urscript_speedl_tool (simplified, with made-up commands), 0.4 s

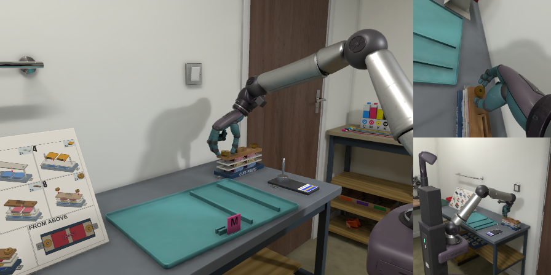R 61 268 1035, 0 100 0, -97 0 -25, 37, tips 15 20 124, 24 73 126, 7 73 125, -10 40 66, -22 39 59. Base. Camera 355, 0 21 98, 100 0 0

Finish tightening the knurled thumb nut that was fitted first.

speedl(in_tool([-0.001, -0.001, -0.001, 0.00, 0.00, 0.00]), a=5)
rq_move(237)
set_thumb([0.000, 0.022, 0.000])
set_index([0.001, -0.032, 0.000])
set_middle([0.000, -0.036, 0.000])
set_ring([0.000, 0.000, 0.000])
set_little([0.000, 0.000, 0.000])
set_base([0.000, 0.000, 0.000])
